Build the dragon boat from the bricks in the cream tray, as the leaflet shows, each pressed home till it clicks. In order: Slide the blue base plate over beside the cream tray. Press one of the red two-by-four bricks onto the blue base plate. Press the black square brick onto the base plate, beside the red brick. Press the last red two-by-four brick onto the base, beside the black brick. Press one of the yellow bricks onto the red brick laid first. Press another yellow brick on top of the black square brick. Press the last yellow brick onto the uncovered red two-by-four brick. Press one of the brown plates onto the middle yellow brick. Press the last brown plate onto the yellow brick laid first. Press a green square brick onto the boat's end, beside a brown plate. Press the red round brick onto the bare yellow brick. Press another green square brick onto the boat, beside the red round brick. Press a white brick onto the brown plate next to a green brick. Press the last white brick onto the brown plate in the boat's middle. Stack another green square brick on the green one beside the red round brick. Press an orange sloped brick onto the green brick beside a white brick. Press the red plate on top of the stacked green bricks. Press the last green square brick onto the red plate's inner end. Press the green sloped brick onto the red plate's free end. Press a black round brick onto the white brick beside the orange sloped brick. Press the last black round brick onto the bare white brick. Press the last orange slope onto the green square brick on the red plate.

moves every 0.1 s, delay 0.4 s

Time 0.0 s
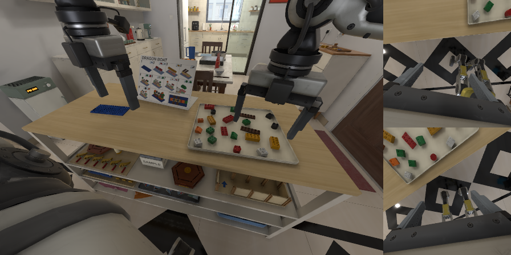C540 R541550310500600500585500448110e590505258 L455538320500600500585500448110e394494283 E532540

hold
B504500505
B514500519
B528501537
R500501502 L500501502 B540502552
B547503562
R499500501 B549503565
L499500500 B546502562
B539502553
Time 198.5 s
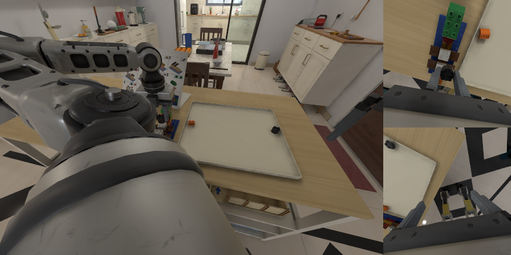C544 R576549279500600500547500412110e592503210 L468582343500600501599500488030e408518309 E562544

L500504500
L500504500
L500503500
hold
L500501500
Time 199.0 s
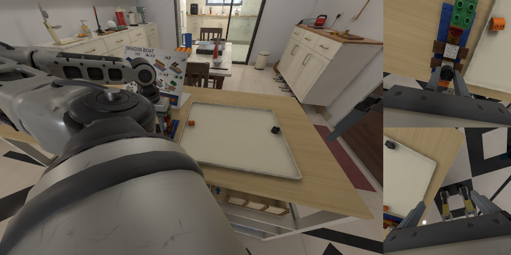C544 R576549279500600500547500412110e592503209 L465589340500600500599500485030e405518303 E562544

hold
hold
hold
L500501499500501500500
L499501498
L499502498500501500500
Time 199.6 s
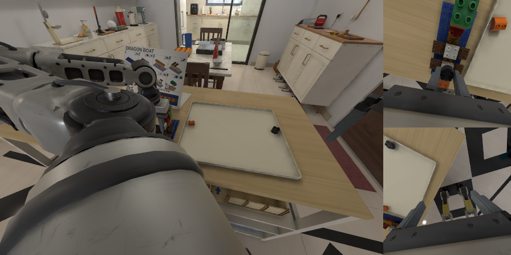C544 R576549279500600500547500412110e592503209 L466590340500600500599500485030e405518304 E562544

L499502499500501500500
L500504500
L500505500
L500506500
L500508500
L500509500
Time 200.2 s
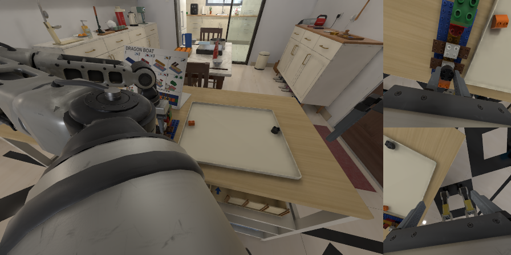C544 R576549279500600500547500412110e592503209 L465591339500600500599500483030e405518303 E562544

L500510500
L500513500
L500501501
L500499500
hold
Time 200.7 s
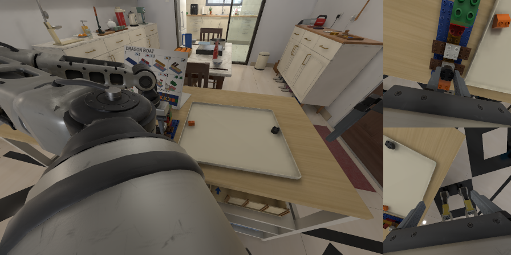C544 R576549279500600500547500412110e592504210 L465593340500600501599500483030e405518304 E562544

hold
hold
hold
L500500500500500500511
hold
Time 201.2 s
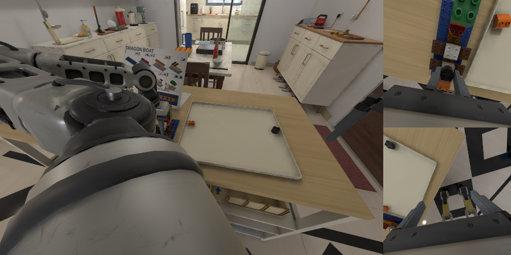C544 R576549279500600500547500412110e592503209 L465593339500600500599500483030e406518304 E562544

hold
hold
L501494500500501500500
L503481500500502500500
L514474502501507500500
L535481505502515500500e514505535
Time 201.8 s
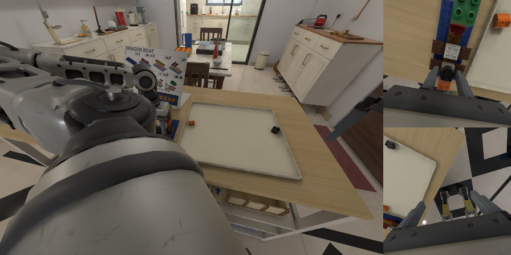C544 R576549279500600500547500412110e592503209 L465593339500600500599500483041e406518304 E562544

L554491508502522499500e526510557
L562497509502525499500e537513565
L563500509502525499500e543516562
L564500509503525498500e548517555
L564500509502525498500e552518548
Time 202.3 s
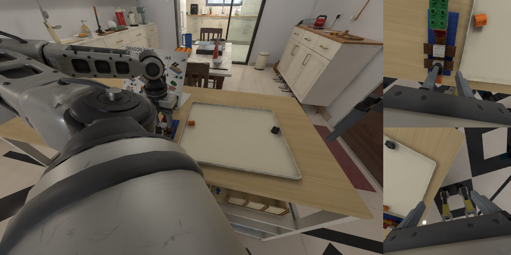C544 R576549279500600500547500412110e592504210 L475584341500600502595500468041e408518310 E562544

L564500508502525498500
L564500508502525497500
L564500508502525497500
L564500508502524497500
L564500508501525497500e557510514
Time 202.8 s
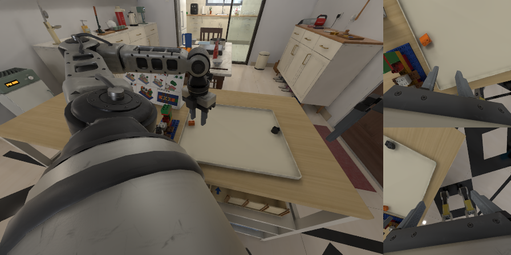C544 R576549279500600500547500412110e592504209 L509584346504600504571500429041e432526341 E562544

L563500508501525497500e557509508
L563500508501525497500e556509503
L563503508501525497500e554506499
L563505509501525496500e554504495
L563507508501525496500
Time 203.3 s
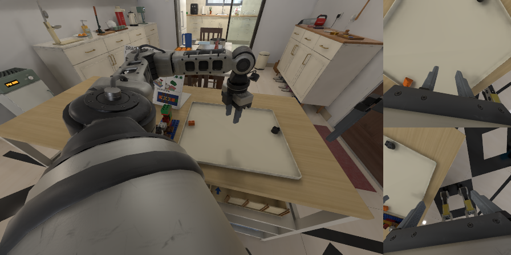C544 R576549279500600500547500412110e592503209 L543583350510599503532500405041e463535354 E562544

L562510508500525496500
L559516508500524497500
L551523507500522497500
L540527506500520497500
L525529505501516497500
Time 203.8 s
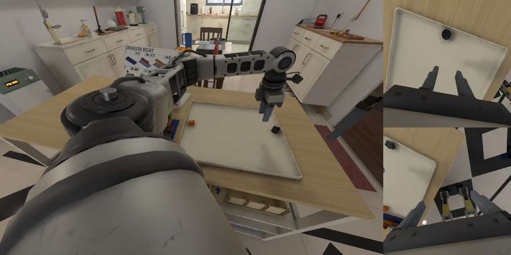C544 R576548279500600500547500412110e592503209 L577586353516599497486499401041e493538352 E562544

L512526503501511498500
L504516503501506498500
L501505502
hold
L500501501
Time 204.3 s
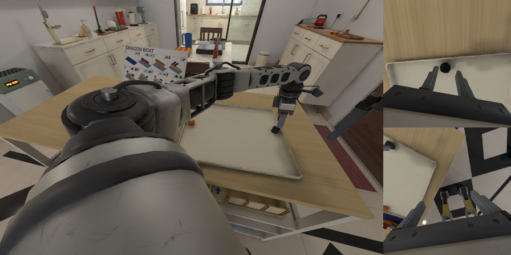C544 R576548279500600500547500412110e592503210 L598598356517598490452499412041e519542339 E562544

hold
hold
hold
L497499501499500501500
L496500502
